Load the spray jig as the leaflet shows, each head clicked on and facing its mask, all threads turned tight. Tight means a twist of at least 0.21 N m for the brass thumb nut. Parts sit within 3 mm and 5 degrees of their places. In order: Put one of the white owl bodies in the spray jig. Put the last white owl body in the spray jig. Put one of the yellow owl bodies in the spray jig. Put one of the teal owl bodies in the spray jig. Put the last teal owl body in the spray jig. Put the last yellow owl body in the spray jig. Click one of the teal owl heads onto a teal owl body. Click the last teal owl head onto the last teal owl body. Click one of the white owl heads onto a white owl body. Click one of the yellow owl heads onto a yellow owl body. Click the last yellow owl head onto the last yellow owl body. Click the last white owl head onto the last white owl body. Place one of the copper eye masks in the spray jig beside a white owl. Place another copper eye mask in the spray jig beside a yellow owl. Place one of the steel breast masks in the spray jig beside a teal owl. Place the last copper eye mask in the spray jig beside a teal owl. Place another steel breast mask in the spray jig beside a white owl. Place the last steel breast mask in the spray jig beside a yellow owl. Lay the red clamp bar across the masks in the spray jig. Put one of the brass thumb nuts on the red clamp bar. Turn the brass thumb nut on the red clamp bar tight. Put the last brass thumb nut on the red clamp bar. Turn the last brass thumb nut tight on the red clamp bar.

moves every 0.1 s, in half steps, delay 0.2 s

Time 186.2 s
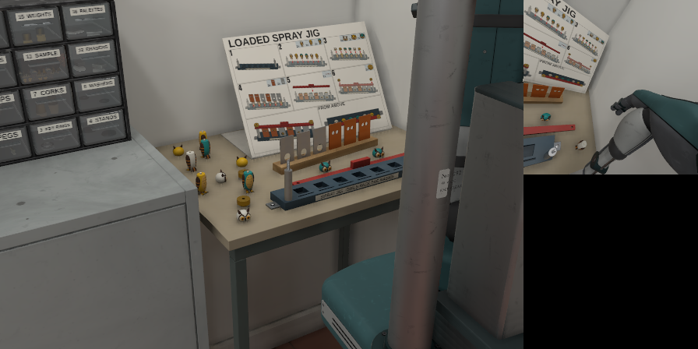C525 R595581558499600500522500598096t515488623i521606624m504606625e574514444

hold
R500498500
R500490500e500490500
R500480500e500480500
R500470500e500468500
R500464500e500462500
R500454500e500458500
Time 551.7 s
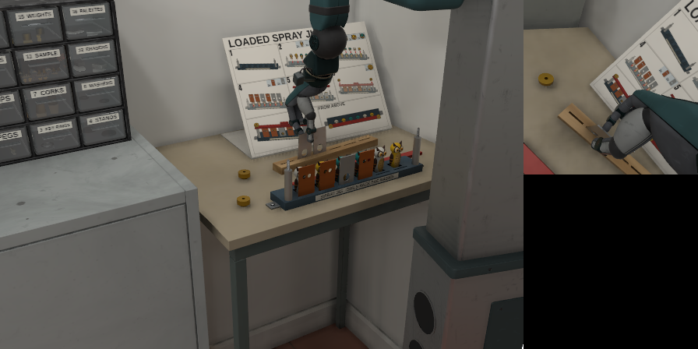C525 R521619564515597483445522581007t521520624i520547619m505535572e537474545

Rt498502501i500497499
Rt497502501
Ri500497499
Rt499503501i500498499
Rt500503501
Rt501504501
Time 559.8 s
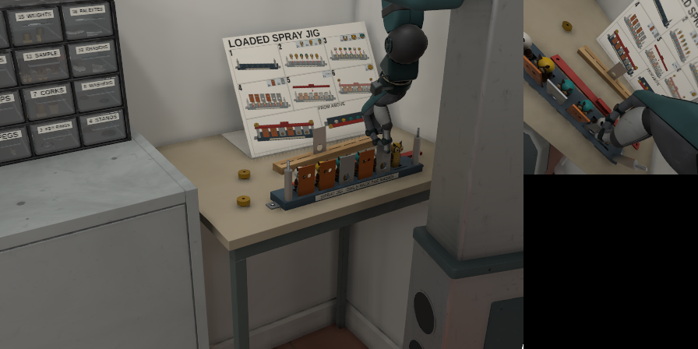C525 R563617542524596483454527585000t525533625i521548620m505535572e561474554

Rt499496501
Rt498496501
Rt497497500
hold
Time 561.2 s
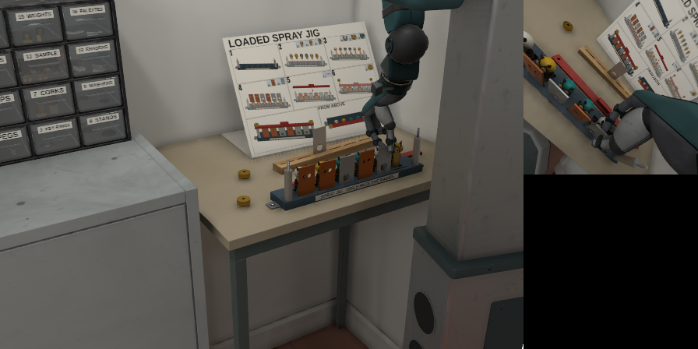C525 R563617541524596483454527585004t521522625i521547620m505535572e561475554

Rt500497500
hold
R500496500t500500499
R497484501
R492470508t500501499
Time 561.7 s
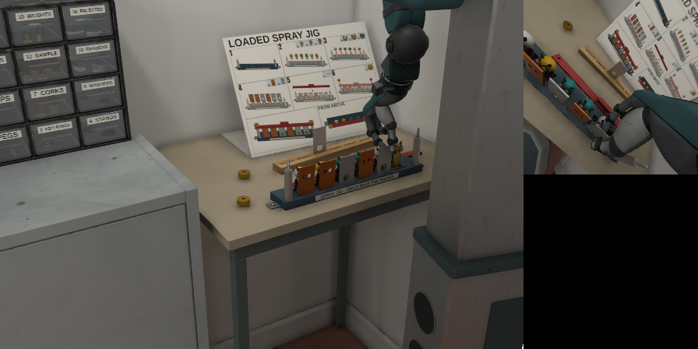C525 R563617541524596483454527585008t521519625i521547620m505535572e561474554

R475470526499496502500t500501500
R456480546499494502500
R435490563500492504500
R422494573500494504500
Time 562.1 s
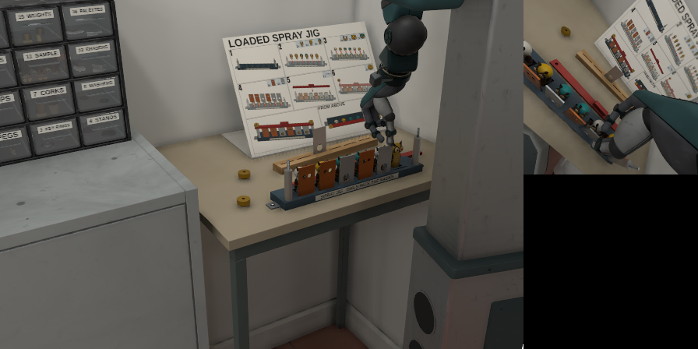C525 R560612545524596483452526584006t521520625i521547620m505535572e558467553

R415498578500494504500
R415502578500496504500
R419504574500498504500
R427504566500500504500
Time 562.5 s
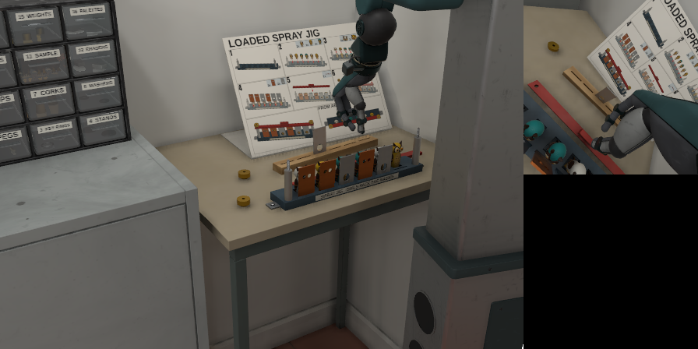C525 R544611560522596484448525581006t521520625i521547620m505535572e549465549

R447510546500500504500
R468514527
R486510511
hold
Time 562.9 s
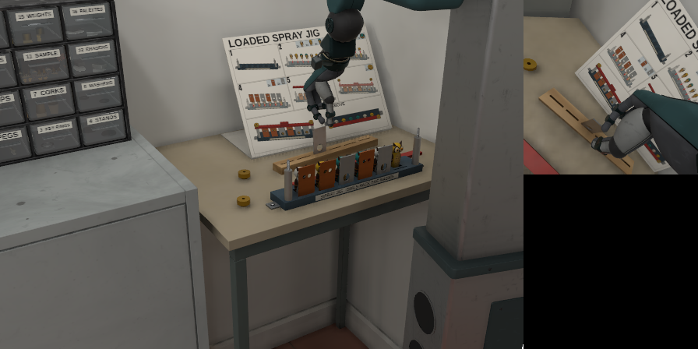C525 R532613572519597484447524581006t521520625i521547620m505535572e545467548

R500500500
hold
R501502498
R501510498502500501500
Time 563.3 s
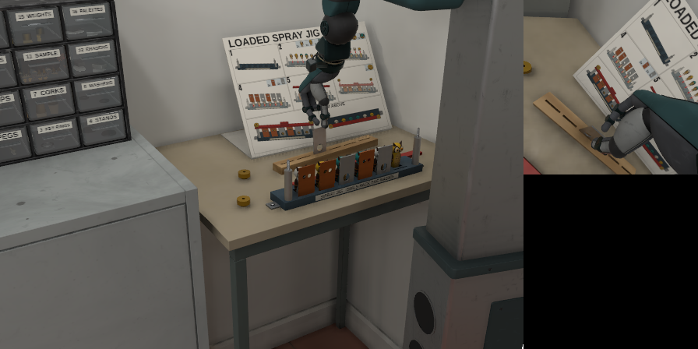C525 R530614573519597484447524581006t521520625i521547620m505535572e544469548

R499520497
R501524498502500501500
R502522495
R506514492
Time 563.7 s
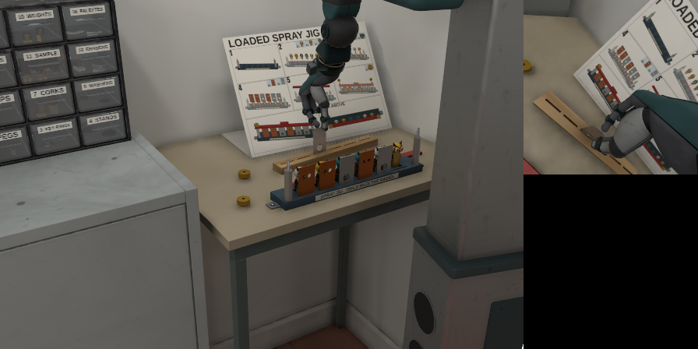C525 R530617573519597485447523581006t521520625i521547620m505535572e544472548

R507506490
R505500494
hold
hold
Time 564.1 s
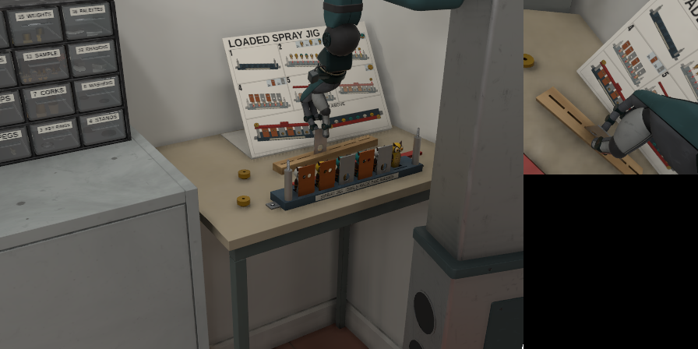C525 R531619571518597485447522581006t521520625i521547620m505535572e544474549

Rt499506500i499496498
Rt497502501
Rt497502501
Rt499502501
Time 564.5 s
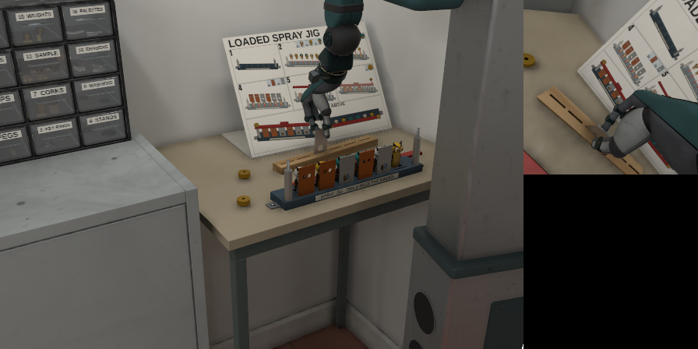C525 R531619571518597485447522581003t521523625i521545619m505535572e544473549

Rt500504501
Rt500504500
Rt501506500
Rt501507499
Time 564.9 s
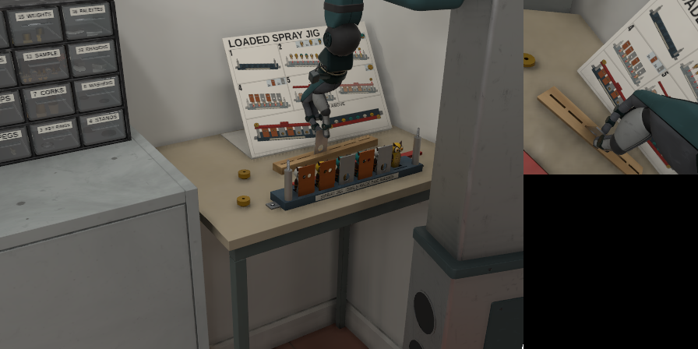C525 R531619571518597485447522581000t519525626i520543618m505535572e544473549

hold
Rt501507499
hold
hold
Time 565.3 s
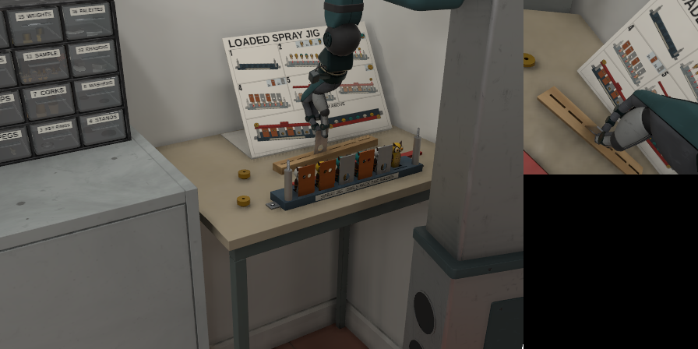C525 R531619571518597485447522581000t520530626i520544618m505535572e544473549

R501490498t501506499i500499499
R501478498
R501472498t501507499i500497498
R501474498
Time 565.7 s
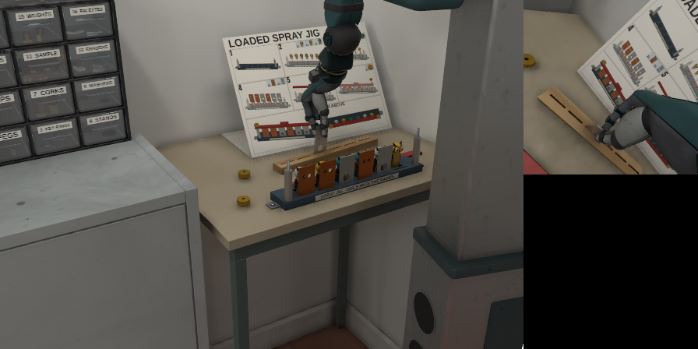C525 R531618571518597485447522581000t520533626i520545619m505535572e544471548

R501484498
hold
hold
hold
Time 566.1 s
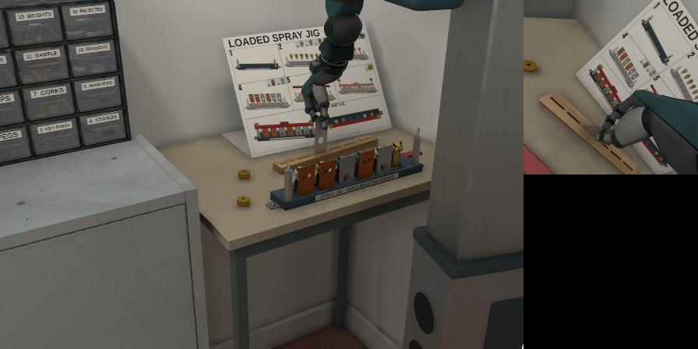C525 R531613571518597485447522582000t520533626i521545619m505535572e544468548

R500482500
R503464499
R512460492
R527466484499500497500
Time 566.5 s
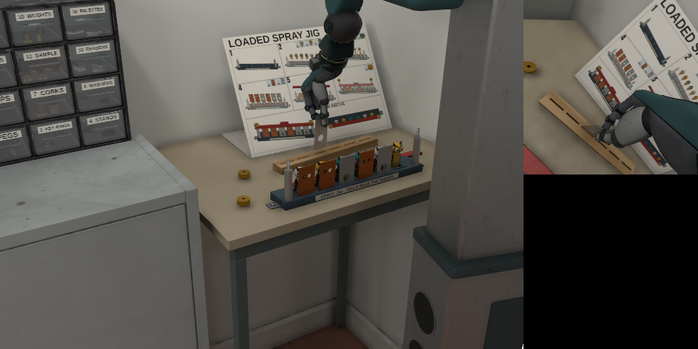C525 R531610571518597485447522581000t520533626i521545619m505535572e545464547

R547470473500500496500
R565474463500500496500
R577476455499502493500
R579476454499502493500
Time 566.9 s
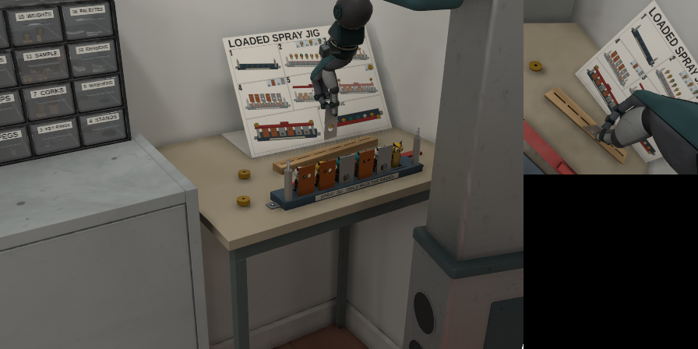C525 R540603565521597486447523582000t520533626i521545619m505535572e549457548

R580476457499504493500
R580476457499506493500
R581478455497506492500
R580484457496508494500
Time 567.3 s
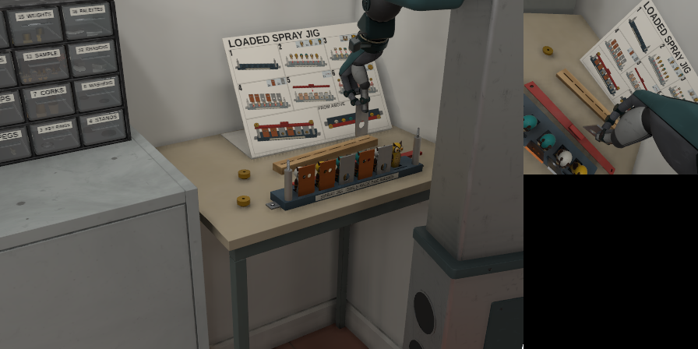C525 R556598556524596484451526583000t520533626i521545619m505535572e559452549

R571504464498508495500
R557528471498506495500
R537558481497504497500
R518574493
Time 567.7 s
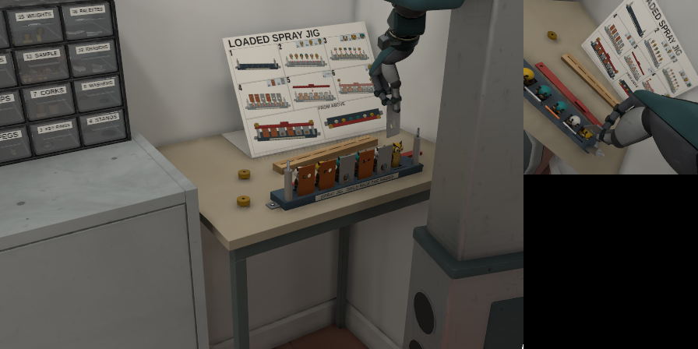C525 R570599548527594482456529585000t520534626i521545619m505535572e570454552

R507568499
R503550499
R501526498
R500508500
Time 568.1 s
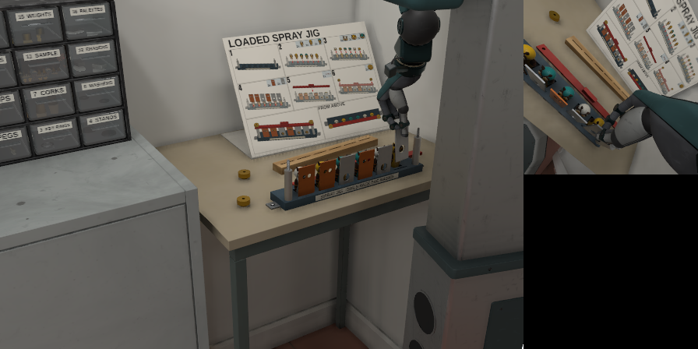C525 R572612547528594480457530585000t520534626i521545619m505535572e571468555

hold
hold
R501502503505506502500
R501504503509510504500
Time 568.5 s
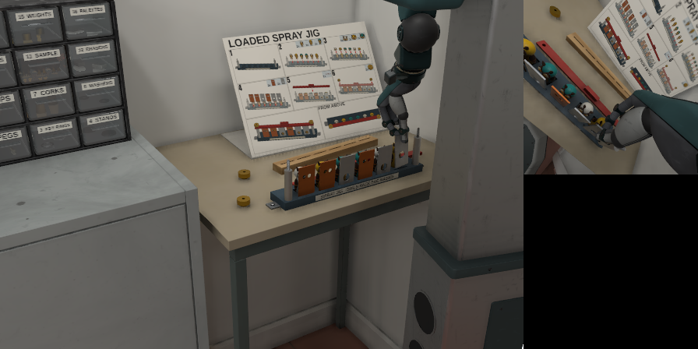C525 R572613547528594481457530585000t520534626i521545619m505535572e571469556

R502504501507508503500
hold
hold
hold
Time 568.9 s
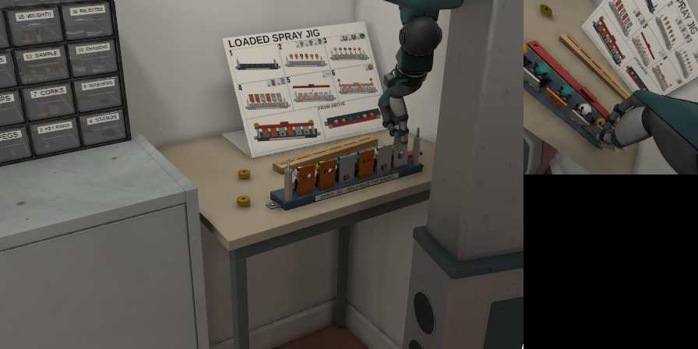C525 R573614547525595484461525588000t520534626i521545619m505535572e572471556

R499500497
R499502497500498500500
R499506497
R500508500
hold
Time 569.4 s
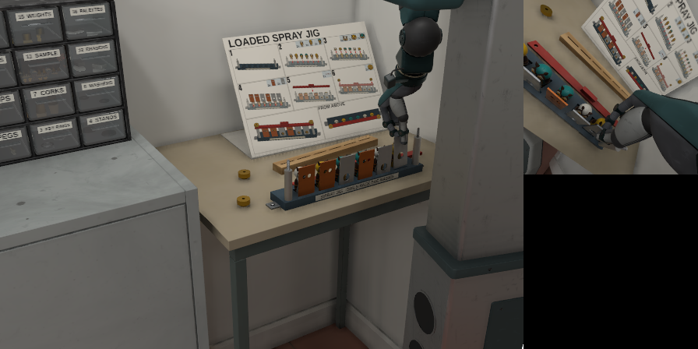C525 R572615547525595484460525588000t520534626i521545619m505535572e572472556

hold
hold
R500504500i500499499
R499508502
R502510505
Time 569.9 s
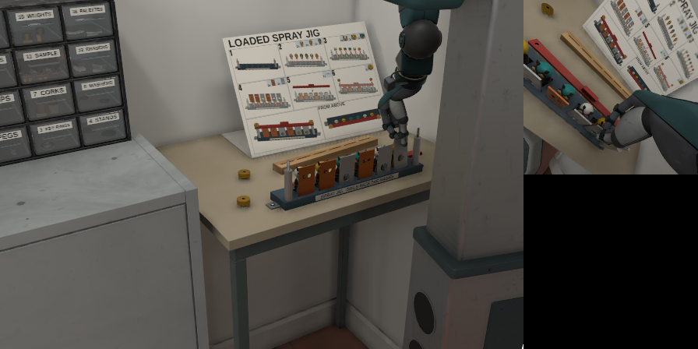C525 R572615547525595484460525588000t520534626i521545619m505535572e572473556

R508506508501500498500
Ri499497499
R503500503
hold
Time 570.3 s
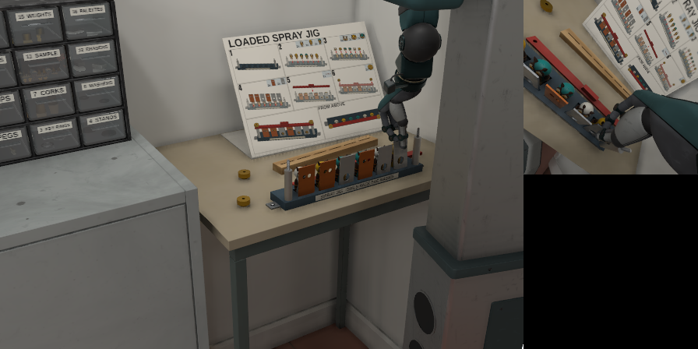C525 R573617548526595484460525588000t520534626i521547619m505535572e573474556

hold
Rt503499500i501500500
Rt504499500i501500500
Rt504499500i499500500
